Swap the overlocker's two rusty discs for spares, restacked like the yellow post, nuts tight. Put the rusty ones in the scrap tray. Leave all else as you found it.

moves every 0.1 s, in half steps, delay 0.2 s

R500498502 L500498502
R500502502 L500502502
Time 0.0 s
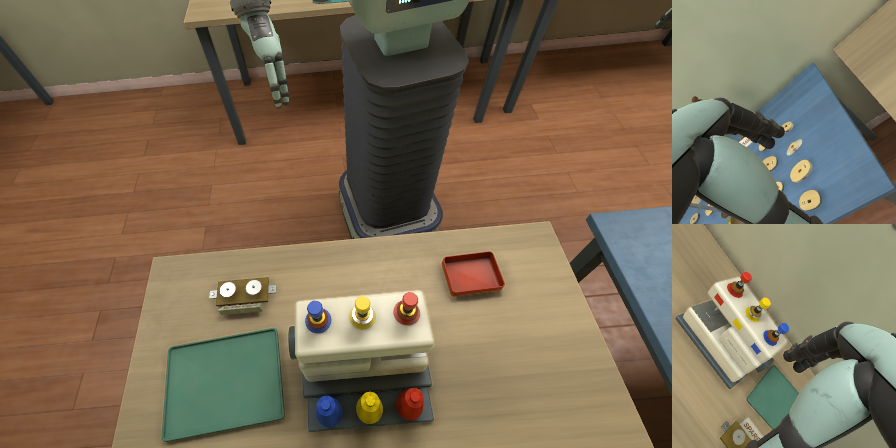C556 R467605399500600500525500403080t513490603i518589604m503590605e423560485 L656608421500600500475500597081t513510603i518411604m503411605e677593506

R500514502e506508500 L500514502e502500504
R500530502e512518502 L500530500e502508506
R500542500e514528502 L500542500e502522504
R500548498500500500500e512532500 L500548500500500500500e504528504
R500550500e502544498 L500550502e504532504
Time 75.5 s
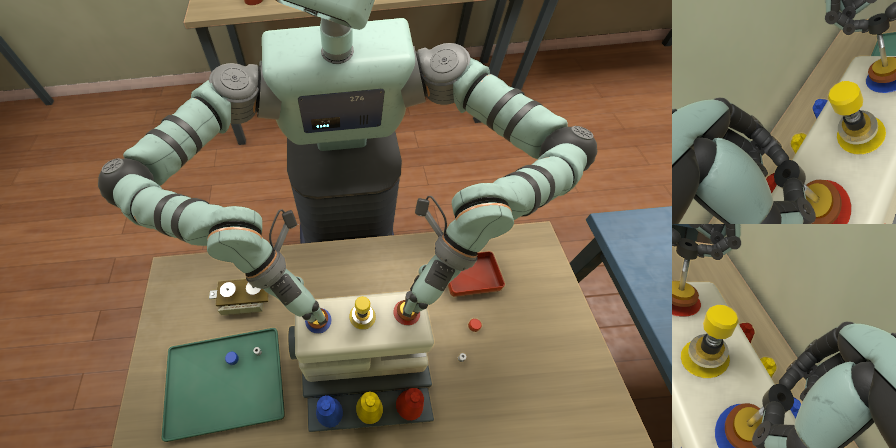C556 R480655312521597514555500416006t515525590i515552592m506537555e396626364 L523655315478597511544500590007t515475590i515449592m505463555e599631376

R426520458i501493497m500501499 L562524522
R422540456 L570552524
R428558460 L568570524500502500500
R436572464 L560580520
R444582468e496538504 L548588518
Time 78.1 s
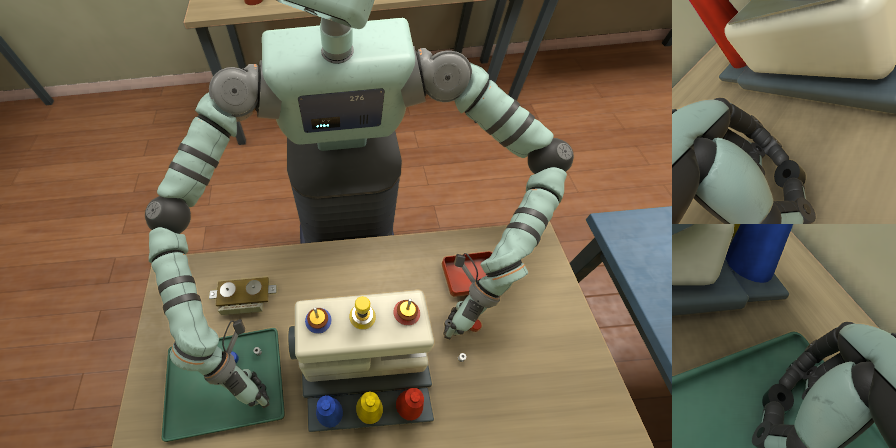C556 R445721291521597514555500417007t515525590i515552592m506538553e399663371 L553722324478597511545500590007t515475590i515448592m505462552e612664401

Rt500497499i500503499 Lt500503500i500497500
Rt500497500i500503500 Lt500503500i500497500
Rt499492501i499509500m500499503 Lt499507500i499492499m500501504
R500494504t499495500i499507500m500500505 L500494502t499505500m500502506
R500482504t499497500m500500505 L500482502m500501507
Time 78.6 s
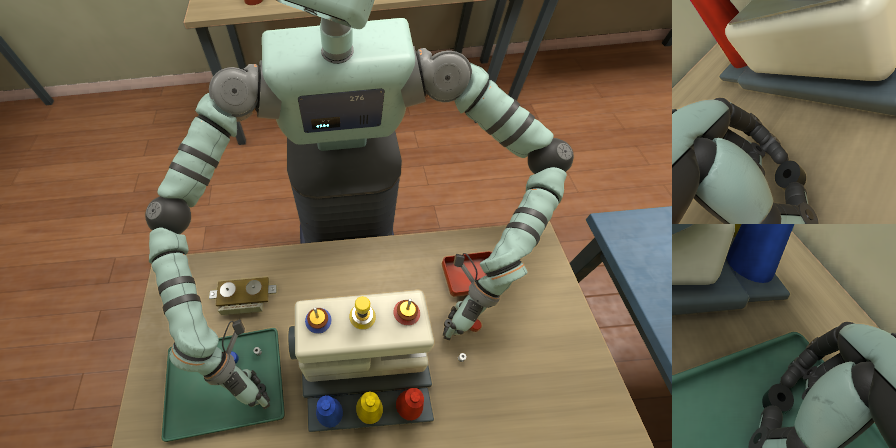C556 R445721291521597514556500417014t515520591i515556592m506537554e399663371 L553722324478597511544500590014t514480590i515444592m505462553e612664401

R500466502500502500500m500500505 L500464502m500500505
R500448502m500500504 L500444502500502500500m500500504
R500434504m500499504e484464494 L500428502m500500503
R500420504e482456494 L496412502
R504406504e484454494 L494398500
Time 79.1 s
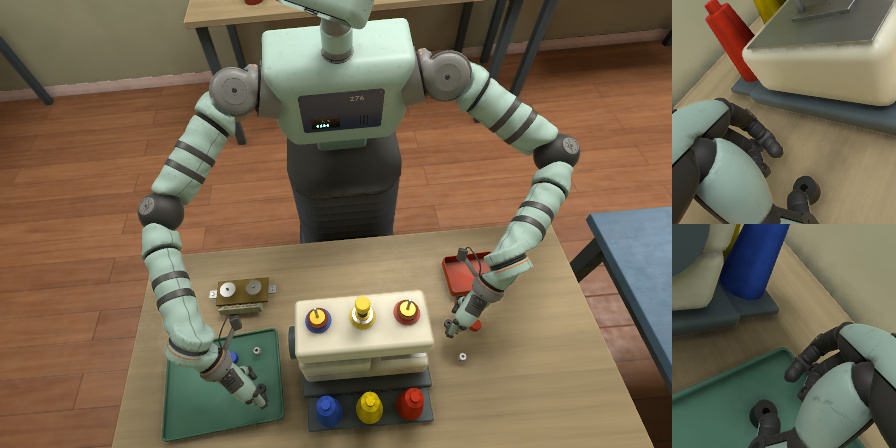C556 R445711291521597514555500416019t514517591i514561592m506537561e395657371 L553711324478597511545500589019t514483590i514438591m505464561e615658400

R508398508e486452494 L490392500
R514398510e490450494 L484392498
R520398514 L478392496
R524400516 L474394494
R532402520 L466396490
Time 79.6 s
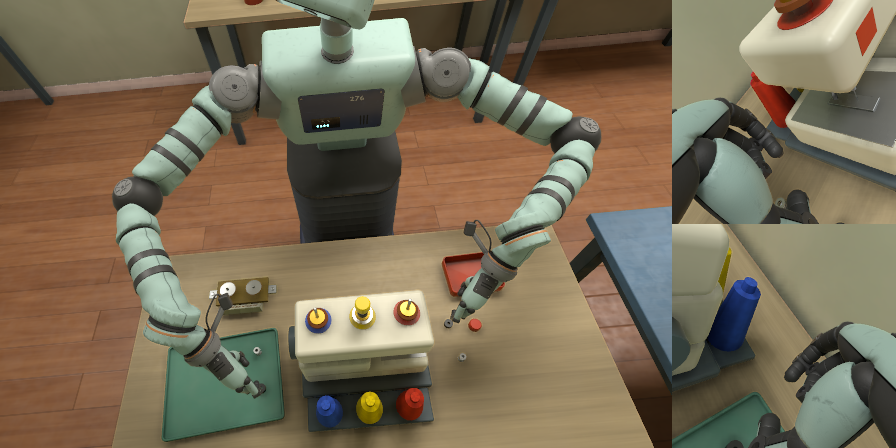C556 R448687292521597514555500416019t514517591i514561592m506536562e390646370 L550686324478597511545500589020t514483590i514438591m505464562e617646398

R540406526 L458400488
R546412530 L448406486
R554418536 L438412484
R564430540 L428428480
R570442544 L426450480
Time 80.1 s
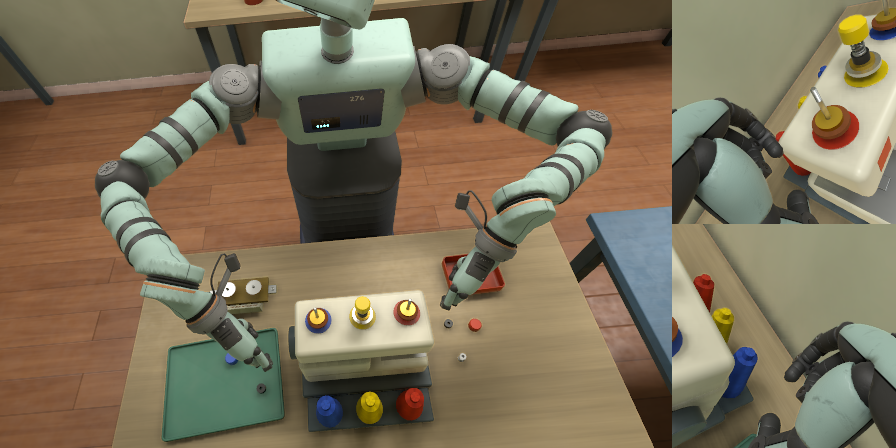C556 R460660300520597514555500416019t514517591i514561592m506536562e390630368 L536656319478597512545499589020t514483590i514438591m505464562e609632385

R574458546 L440482484
R574476546 L458510490
R558500538 L478532496
R536518524 L494544500
R516532512 L500546502
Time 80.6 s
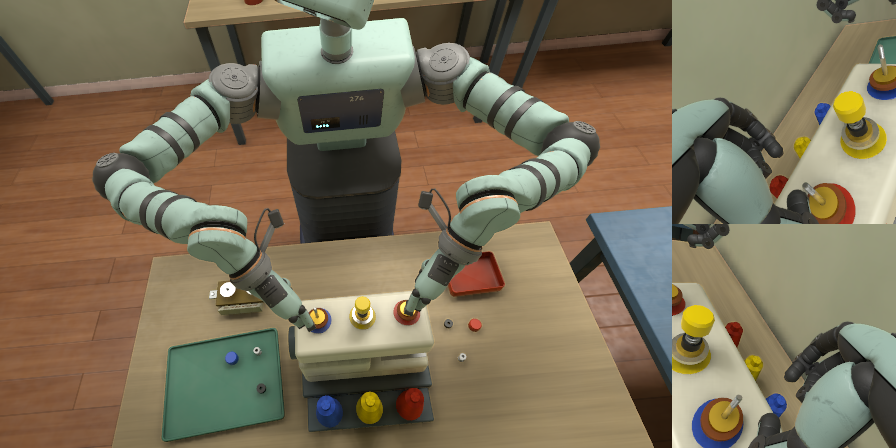C556 R477651310520597514555500416019t514517591i514561592m506536562e395624365 L522653315478597512545499589020t514483590i514438591m505464562e599629376

R504540504 L500546502
R500544502 L500542502
R498544502 L500536502
R498538502 L500524502
R500530502 L500514504
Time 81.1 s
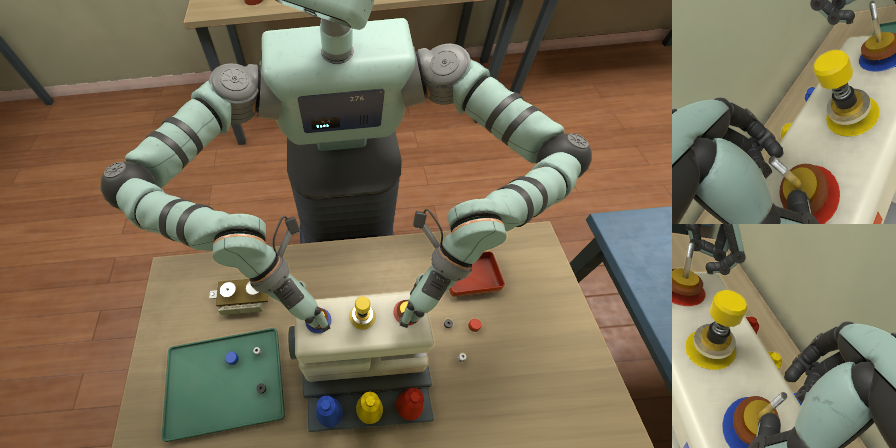C556 R481663312521597514555501416019t514517591i514561592m506536562e396630364 L522667315478597512545500589020t514483590i514438591m505464562e600638376

R500522504 L500506504
R500512504
R500504502
hold
hold
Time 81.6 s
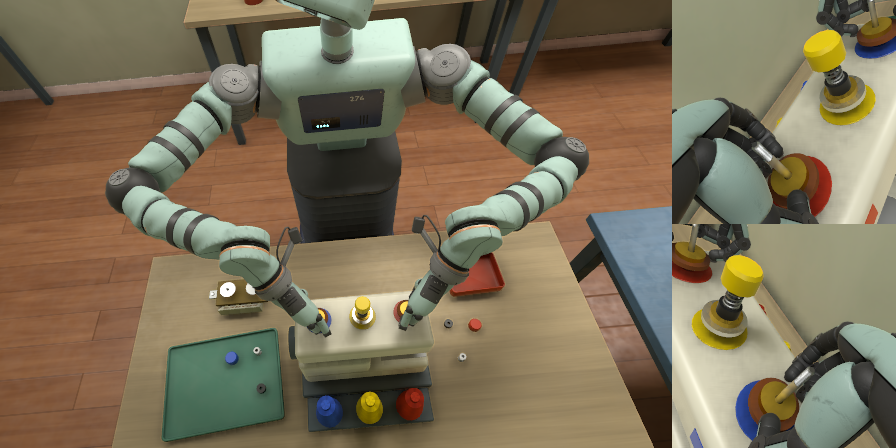C556 R481669312521597514555500416019t514517591i514561592m506536562e395634365 L522669315478597512545500589020t514483590i514438591m505464562e600639377

hold
Rt500505500i500495500 Lt500495500i500505500
L500496502
Ri500495500 Lt501495500
Ri501495500 L502496502i501505500
Rt501502500i501495500
Rt500498499i500498499 Lt500502500i500501500
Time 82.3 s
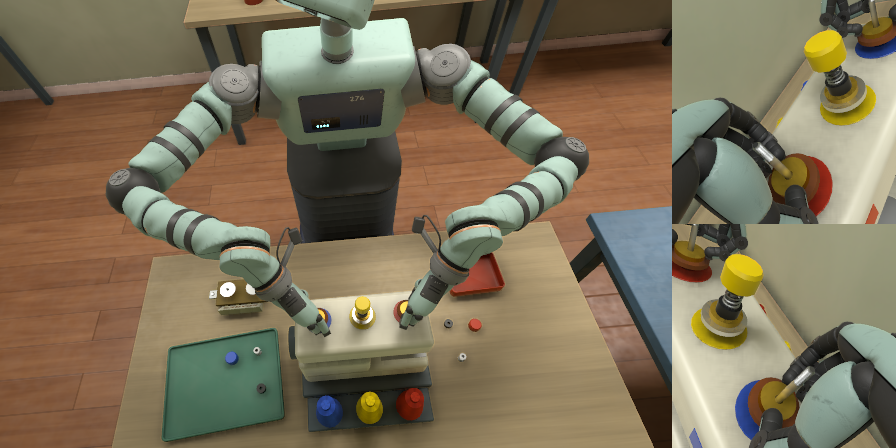C556 R481669312521597514555500416012t514521591i514557592m506536562e396634365 L522669315478597512545500589013t514479590i514443591m505464562e600639377

Rt500503498i501496497m500501498 Lt500499499i500503499m500500499
Rt500507497i501493496m500500497 Lt500495498i501506497m500500497
Ri501491496 Lt500492497i501508496
Rt501509497i502490496m500500497 Lm500500497
Ri502489496m500500497 Lt501491497i502510496m500500497
